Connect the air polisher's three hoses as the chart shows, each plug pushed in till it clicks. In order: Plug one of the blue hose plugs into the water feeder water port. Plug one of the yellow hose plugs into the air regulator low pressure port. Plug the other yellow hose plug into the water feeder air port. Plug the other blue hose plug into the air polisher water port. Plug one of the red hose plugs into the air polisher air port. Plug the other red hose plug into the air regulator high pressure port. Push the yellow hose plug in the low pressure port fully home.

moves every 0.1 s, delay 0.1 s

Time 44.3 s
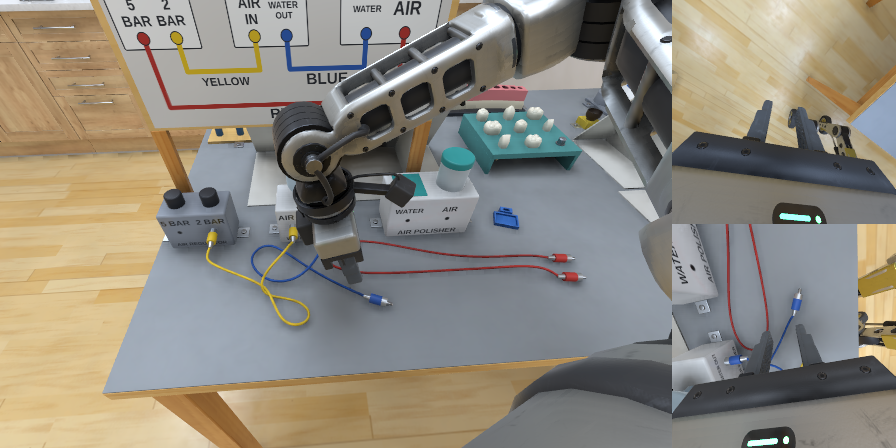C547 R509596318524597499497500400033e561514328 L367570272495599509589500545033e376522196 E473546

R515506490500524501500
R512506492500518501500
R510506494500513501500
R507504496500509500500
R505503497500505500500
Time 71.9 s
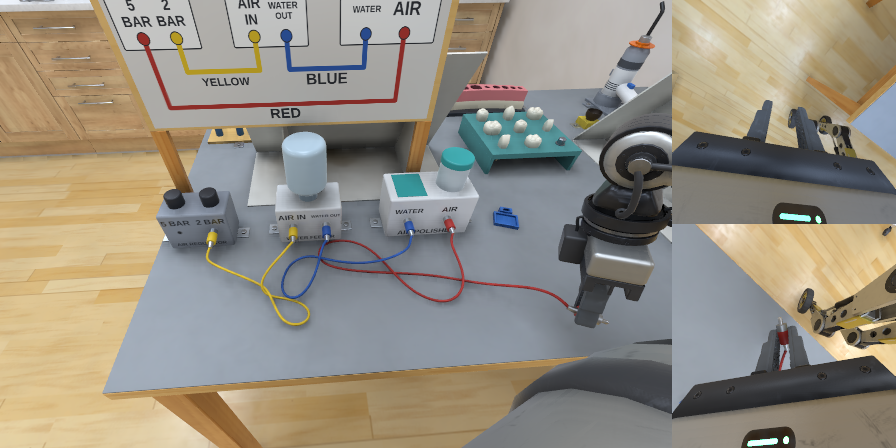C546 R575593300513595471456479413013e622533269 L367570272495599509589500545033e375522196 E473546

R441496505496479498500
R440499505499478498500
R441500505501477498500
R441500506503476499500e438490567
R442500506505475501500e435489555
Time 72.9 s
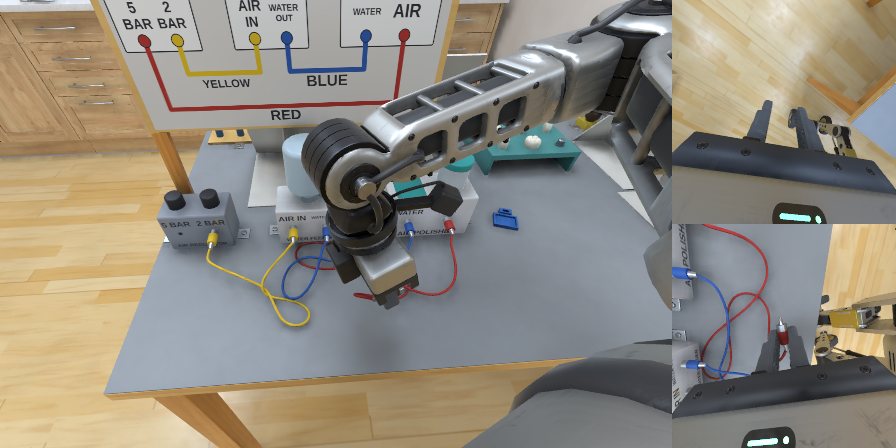C547 R511593306525597505545494411013e564526329 L367571272495599509589500545033e375522196 E473546

R442499507503473506500
R442500507502473504500e453496502
R441500506501473503500e452496498
R441499506501473502500
R440499506501473501500
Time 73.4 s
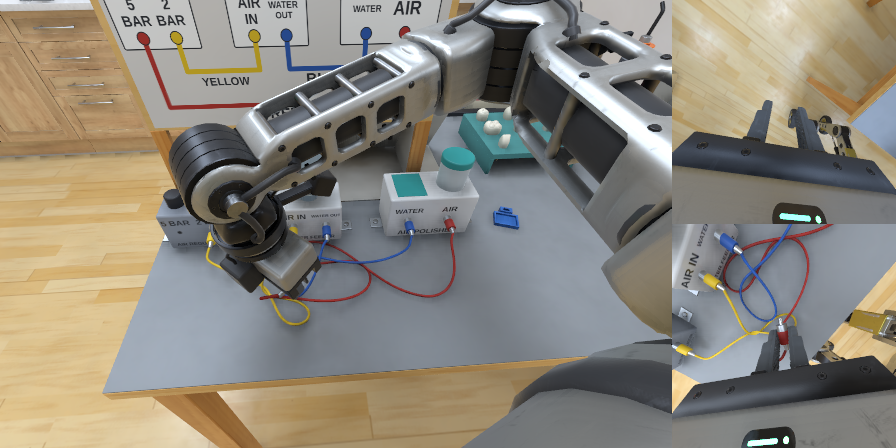C547 R479592310512598518583499445014e537525330 L367570272495599509589500545033e376522196 E473546

R439500507500474501500
R438500507500476501500
R438501508501477501500
R440504515501478501500
R445509523500481501500
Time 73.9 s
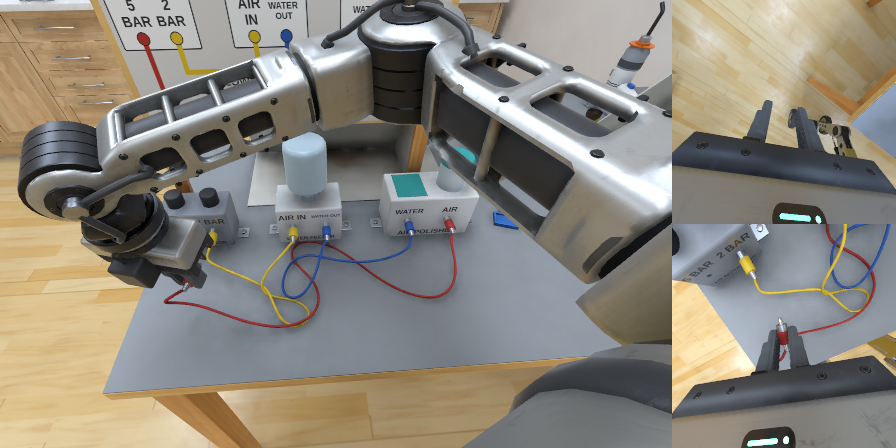C547 R446593315503598521599499487014e513527322 L367570272495599509589500545033e376522196 E473546

R461513529500485501500
R478515531501489501500
R490514528501493501500
R497511522
R500507515501499500500
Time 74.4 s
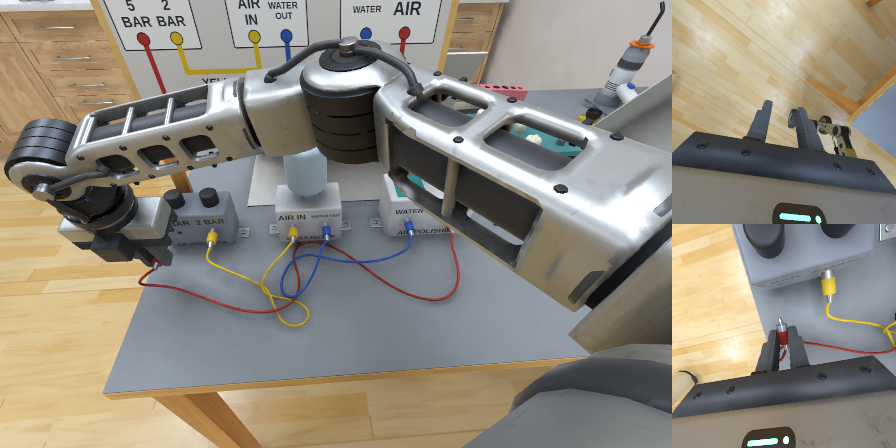C547 R434599328499598521600500505014e505533317 L367570272495599509589500545033e376522196 E473546

R500504509
R500502505
R500501502
hold
hold
R504501504499500500500
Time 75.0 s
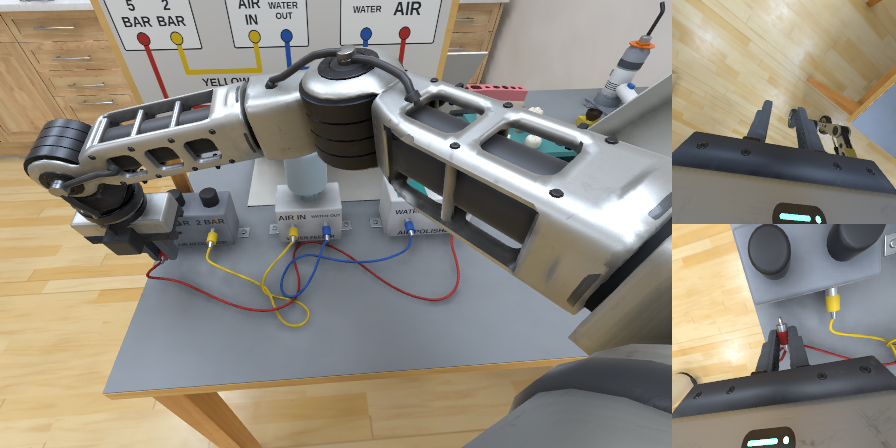C547 R433601331499598522600500506014e505534317 L367571272495599509589500545033e375522196 E473546

R507501508
R506501509499500500500
R503500508
R501500507
R500500507
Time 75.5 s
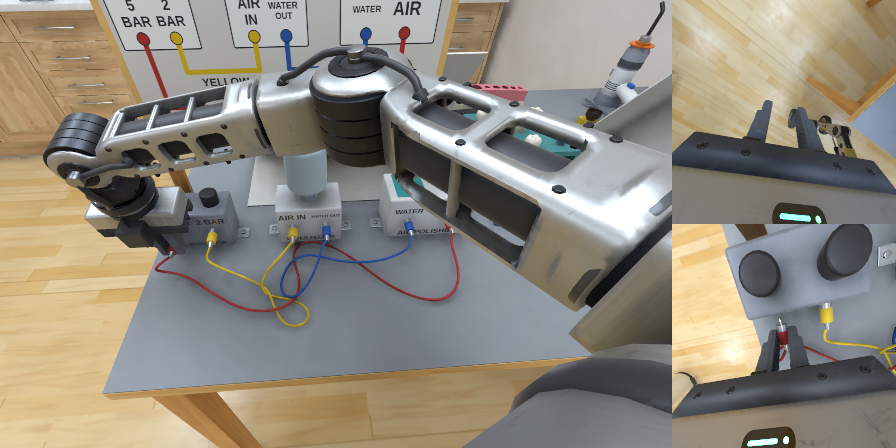C547 R436601335499598520600500506014e507534318 L367571272495599509589500545033e376522196 E473546

R500500508
R500500509
R500500513500500500500
R499500515
R499501515
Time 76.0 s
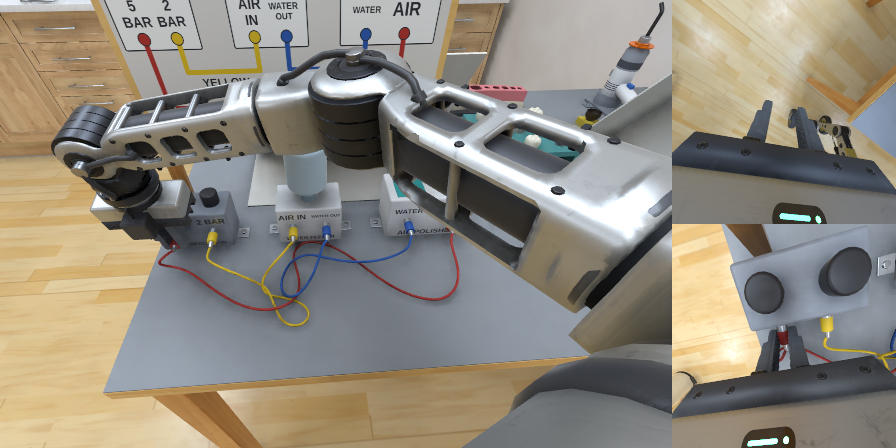C546 R436601337499598518600500506013e506535318 L367570272495599509589500545033e375522196 E473546

hold
R500501507
R500501502
R501500500
R501500499
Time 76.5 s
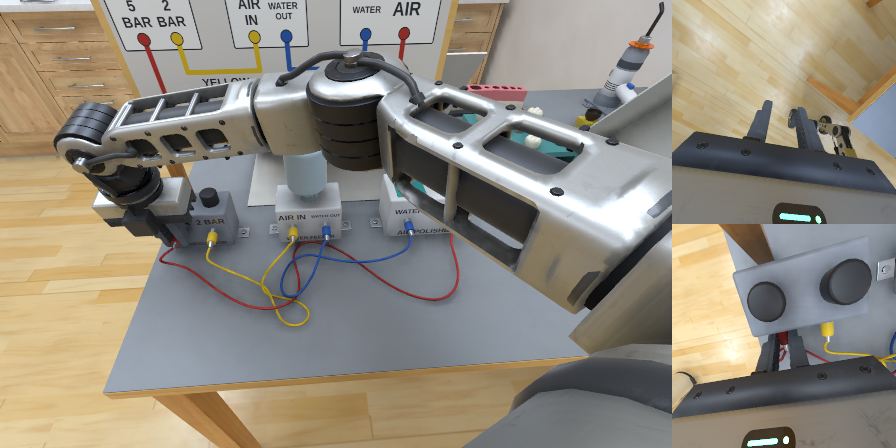C547 R436601338499598519600500506013e507534318 L367571272495599509589500545033e375522196 E473546

R501500498
hold
hold
R500500498500500500519
hold
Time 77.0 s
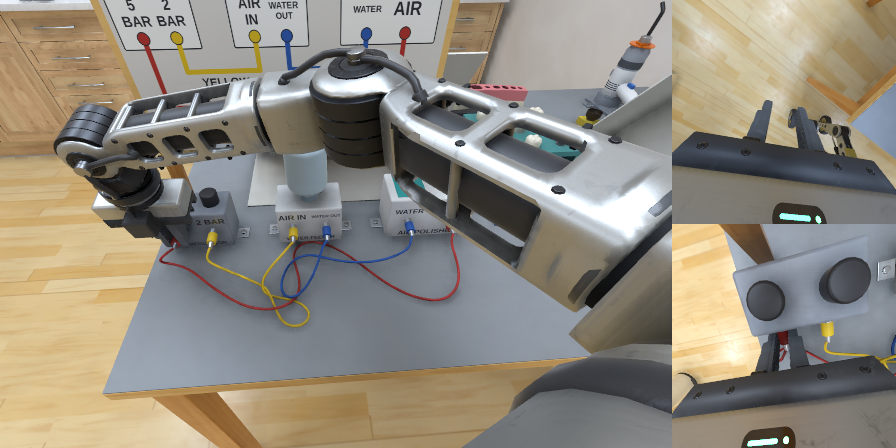C547 R436601338498598520600500506013e507534318 L367571272495600509589500545033e376522195 E473546

hold
hold
R502494498
R504483493
R517476491499500500500
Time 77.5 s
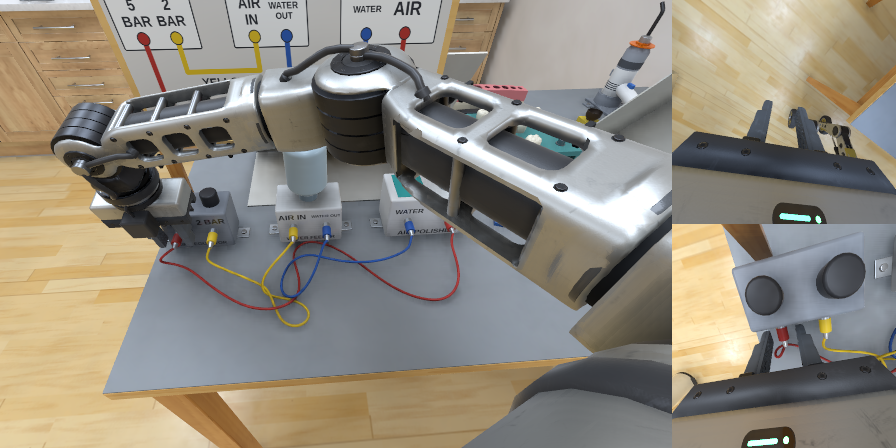C547 R436598336498598520600500506032e508532319 L367571272495599509589500545033e376522196 E473546

R538475490
R554478491
R562485492498500500500
R565490494497501499500
R566491495
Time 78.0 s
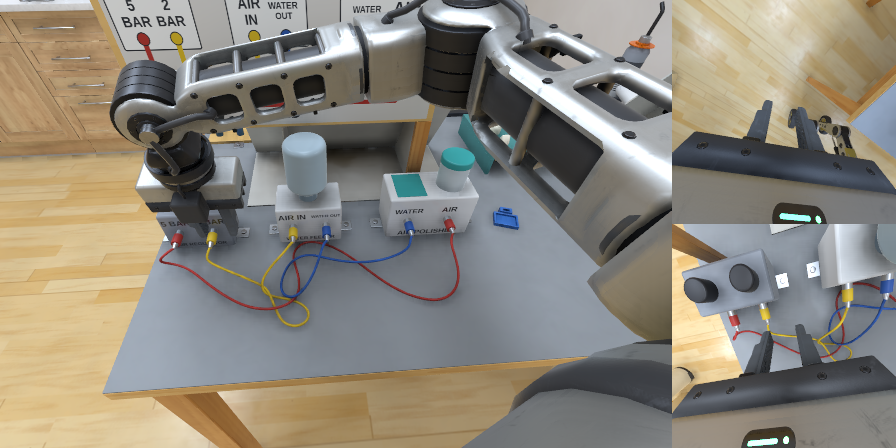C547 R465587331498598518600501506032e537524330 L367571272495599509589500545033e375522196 E473546

R566492495498500499500
R567492494497500499500
R567492495497500499500
R566492495497500499500
R566492494497500499500e566500476
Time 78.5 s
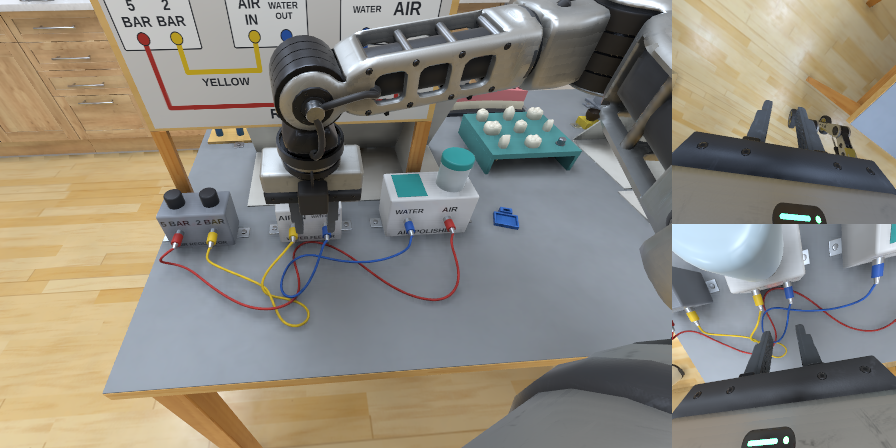C547 R501583328498599514600501506032e573523326 L367571272495600509589500545033e375522196 E473546

R566492494e565501468
R567492495498500499500
R567492495497500499500
R561492495
R551494496
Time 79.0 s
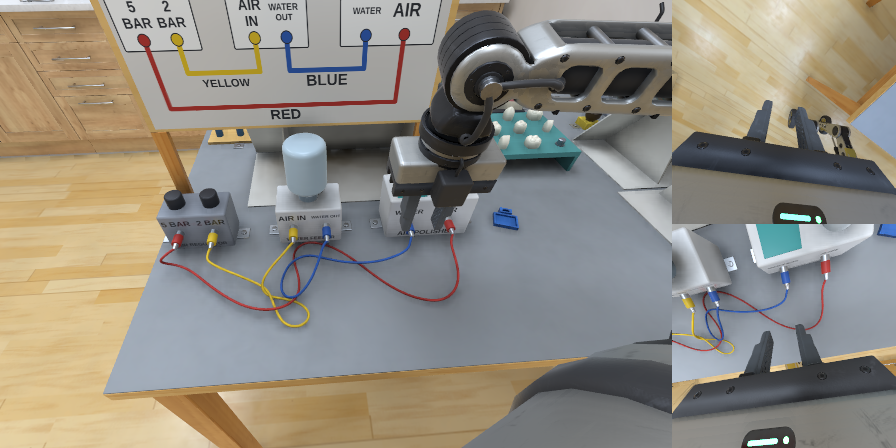C547 R536578325498599511600501506032e607527302 L367571272495599509589500545033e375522196 E473546

R538495497499500499500
R524497498
R513499499
R506500500
hold
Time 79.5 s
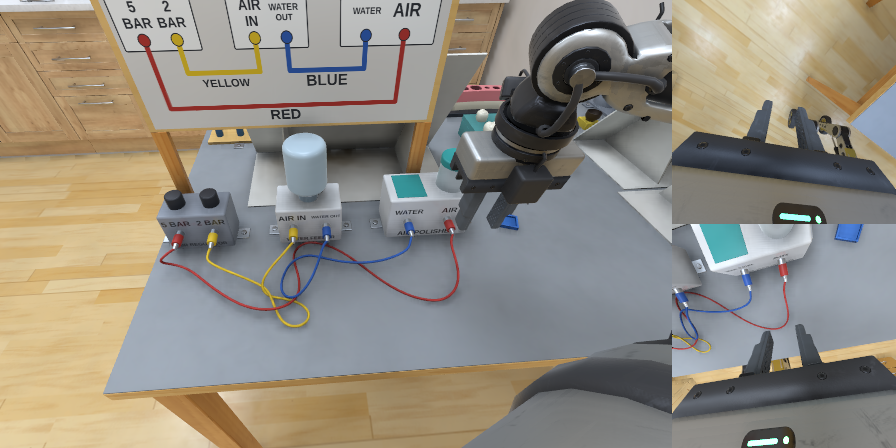C547 R548577323499599510600501506032e615530290 L367571272495599509589500545033e375522196 E473546

hold
hold
R486502501
R470503503
R455505505501500500500
R446507505502500500500
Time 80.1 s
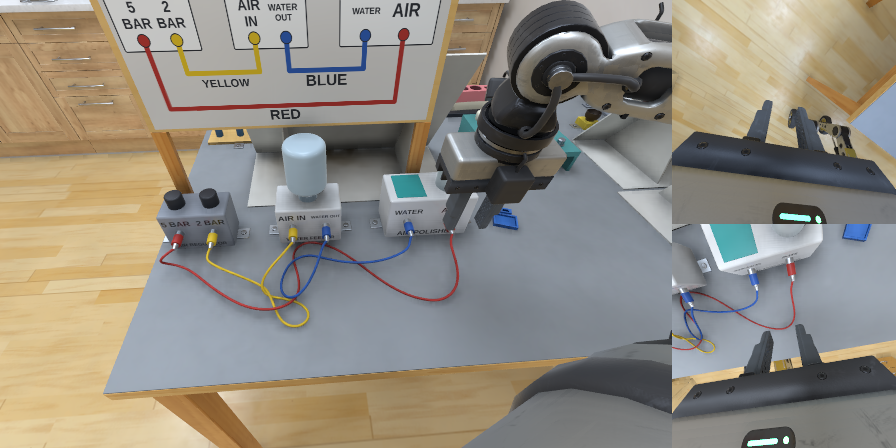C547 R539578325499599510600500506032e607527302 L367571272495599509589500545033e375522196 E473546

R442507505502500500500e450485548
R441507505502500501500
R441506506503500501500
R440507505503500501500
R440507506503500501500
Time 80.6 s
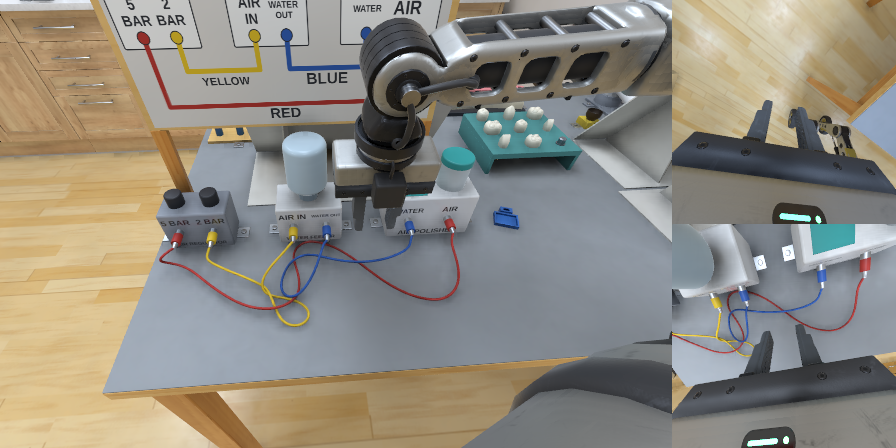C547 R507581328500599514600500506032e576521325 L367570272495599509589500545033e375522196 E473546

R441507506503500501500
R441506506503500501500e440499510
R441506506503500501500e442501505
R441507506503500501500e443503500
R443509506502500501500
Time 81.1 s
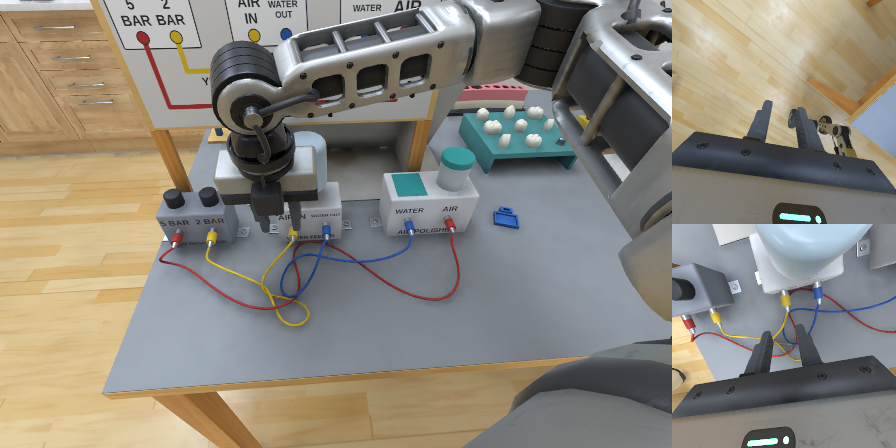C547 R475585331499598519600500506032e543522330 L367570272495599509589500545033e376522196 E473546

R452510505502500501500
R462510504
R473509504
R481507504
R489505502
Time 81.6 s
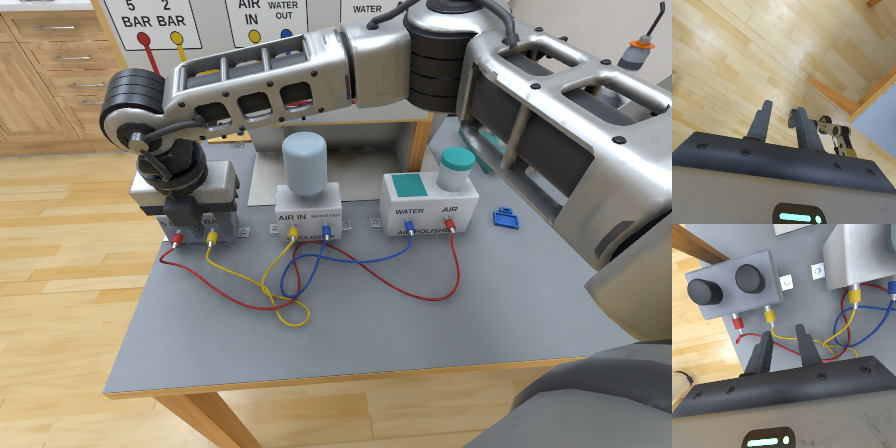C547 R453591333499598521600500506032e524526327 L367570272495599509589500545033e376522196 E473546

R494503501
R496501501
R498500501501500500500
hold
hold
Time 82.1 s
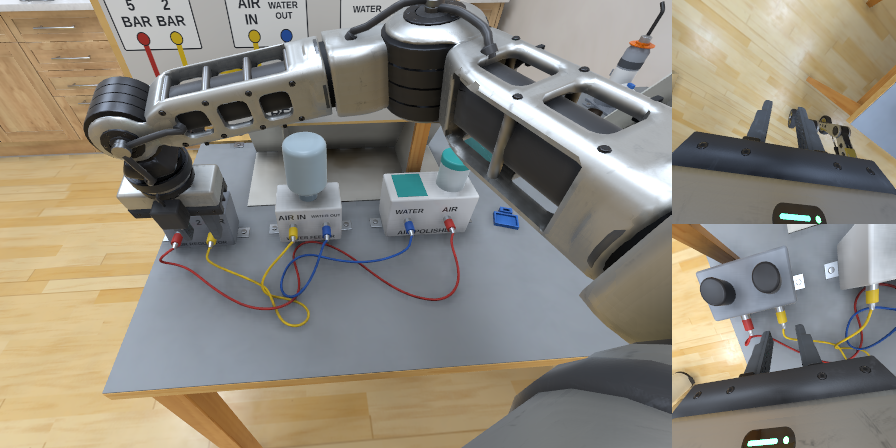C547 R450592334499598522600500506032e522527326 L367570272495599509589500545033e376522196 E473546

R499507505500500500494
R498514511
R497517511
R498516508
R499512505
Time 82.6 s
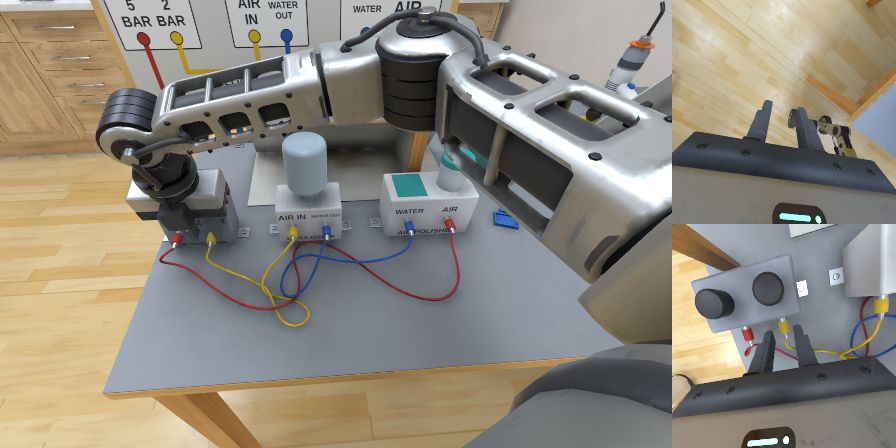C547 R449598337499598522600500506026e521531325 L367570272495599509589500545033e376522196 E473546

R500508503
R500504501
R500501501500500500473
R500500500
hold
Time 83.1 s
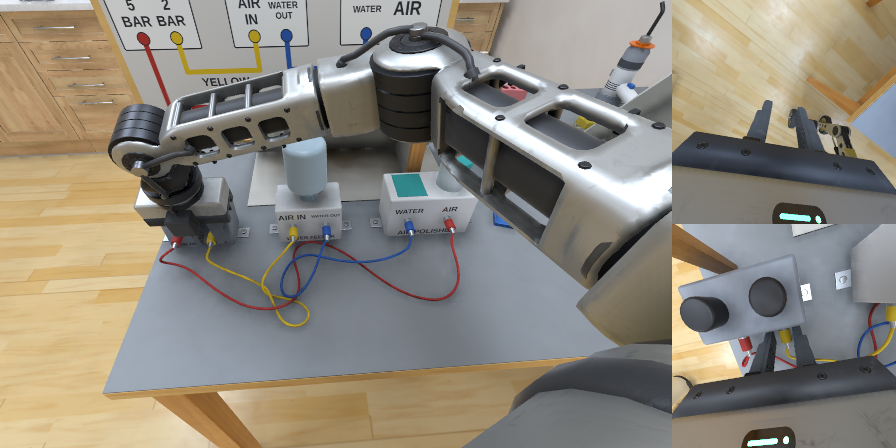C547 R449601339499598522600500506014e520532326 L367570272495599509589500545033e375522196 E473546

hold
R499500500500499501500
hold
hold
R499500500499500500500
R499500500498500500500
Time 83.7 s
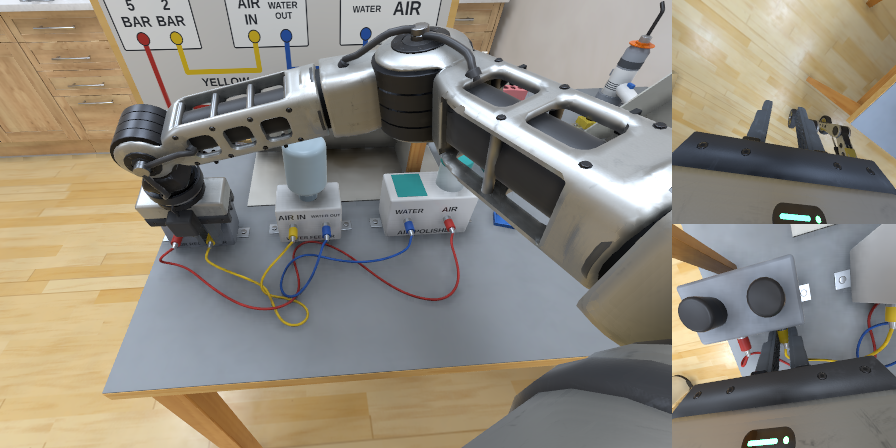C547 R450601339499598522600500506014e521532326 L367570272495599509589500545033e375522196 E473546

R499500501498500500500
R499500502498500500500
R499500505
R499500508
R498500511
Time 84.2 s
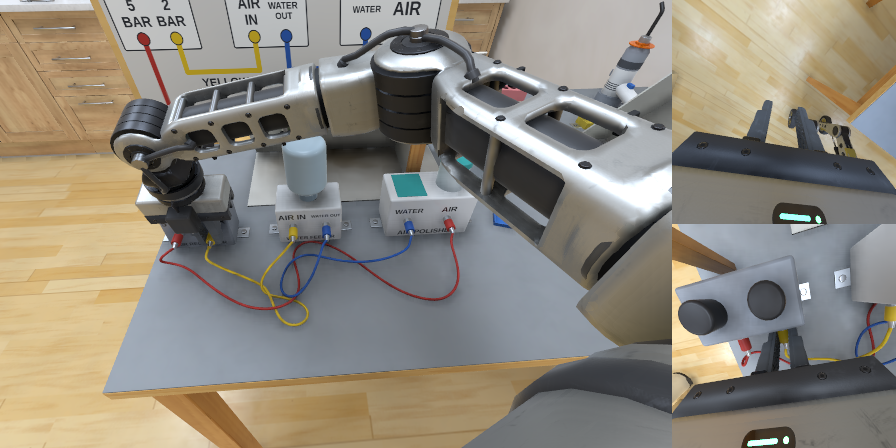C546 R449601339499598518600500506014e520532326 L367570272495599509589500545033e375522196 E473546

R498500514
R498500516
hold
R498500510
R499500505
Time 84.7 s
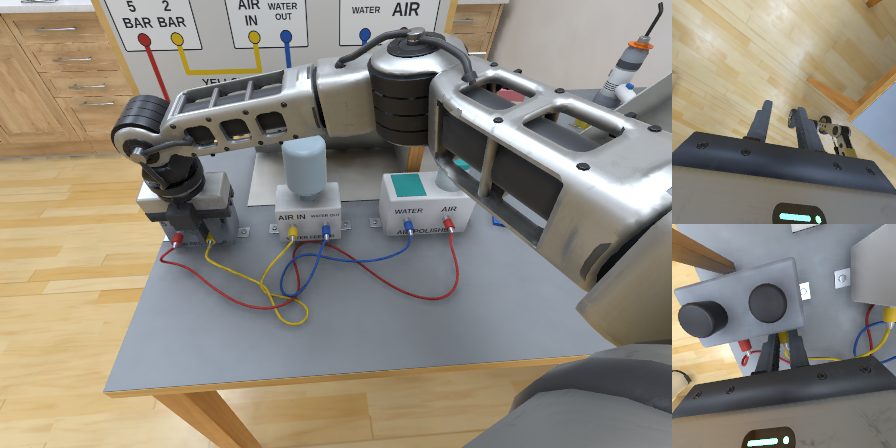C546 R449601339500599515600499506014e520533326 L367570272495599509589500545033e375522196 E473546

R499500502
R499500500
hold
hold
R499500500500499501519
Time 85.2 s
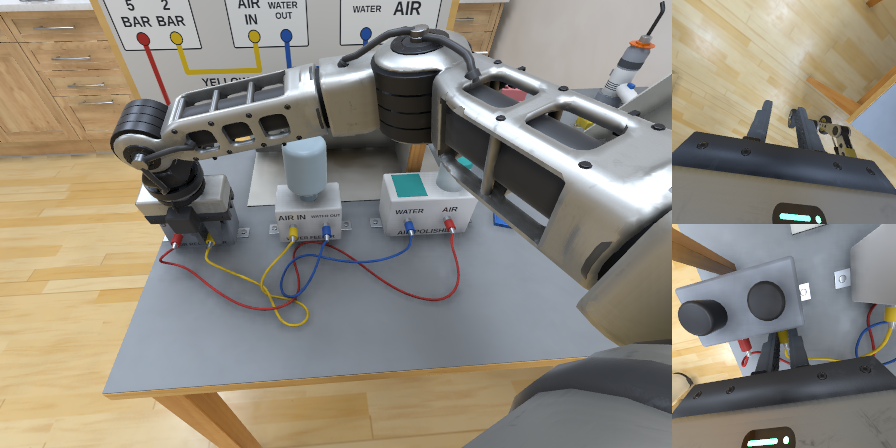C547 R450601339499598518600500506013e521532326 L367570272495599509589500545033e375522196 E473546

hold
R499500500500500500500
R500500500
R501498499
R502490496
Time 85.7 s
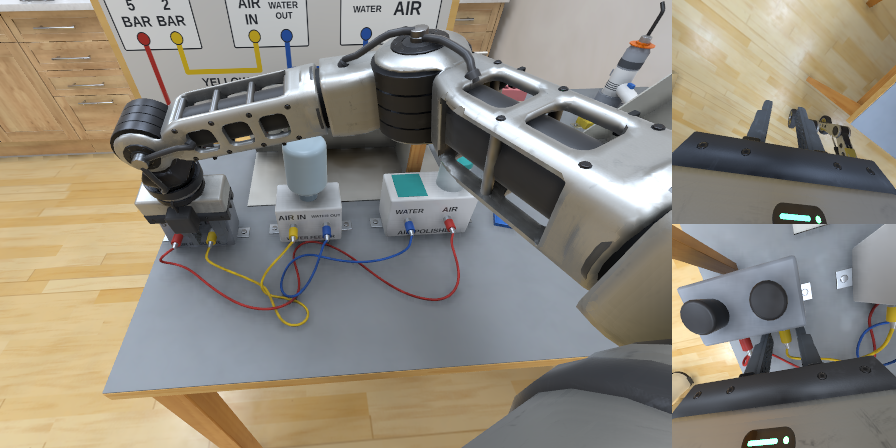C547 R449600339499598518600500506032e521532326 L367570272495599509589500545033e376522196 E473546

R506480493
R523475490
R542475489
R553480491499500500500
R557487493498500500500
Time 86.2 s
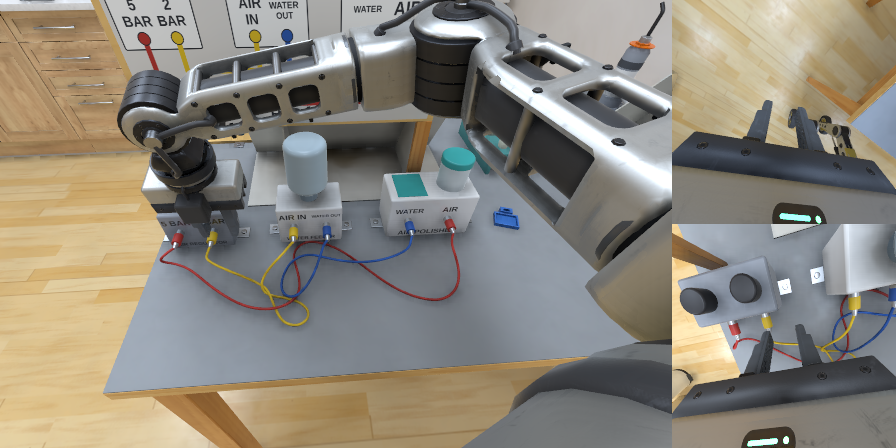C547 R462589334498598519600501506032e537525330 L367570272495599509589500545033e375522196 E473546

R558491493497500499500
R559492493
R559491494498500499500
R559491495498500499500e559494487
R559492494497500499500
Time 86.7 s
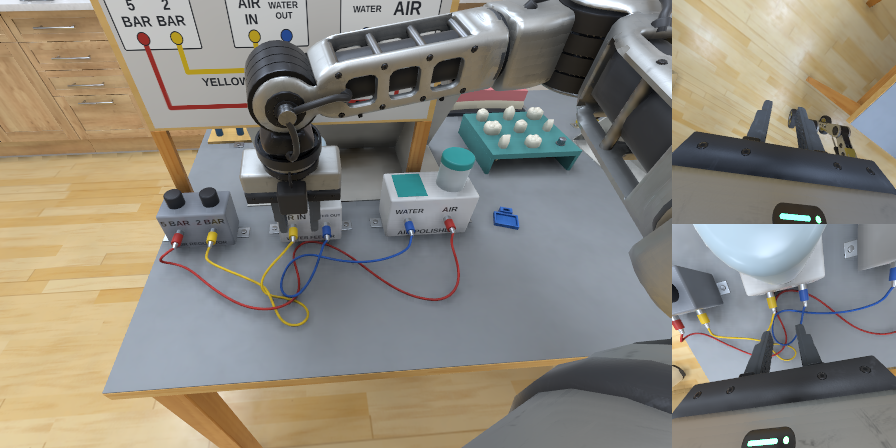C547 R494584330498599515600501507032e570522327 L367570272495600509589500545033e375522196 E473546

R559492494
R559492494498501499500
R559492494498501499500
R559491494498500499500
R557492494
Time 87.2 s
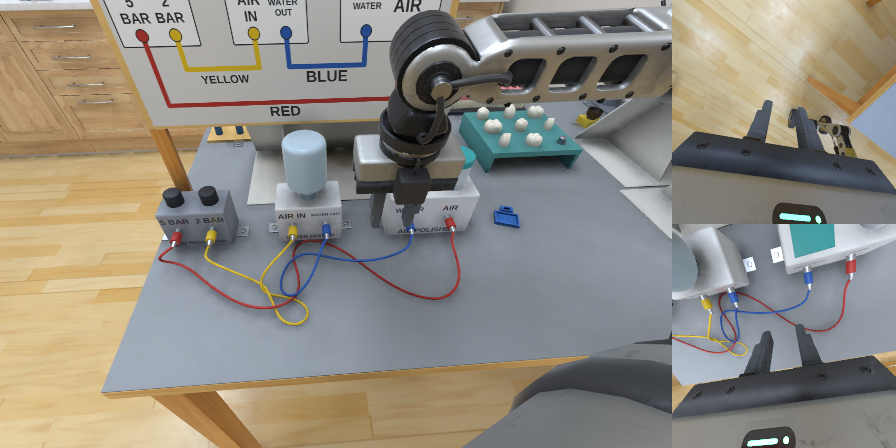C547 R526578326499599512600501506032e601525308 L367570272495600509589500545033e376522196 E473546

R549493495498500499500
R538495496
R526497498
R516498499
R507499499
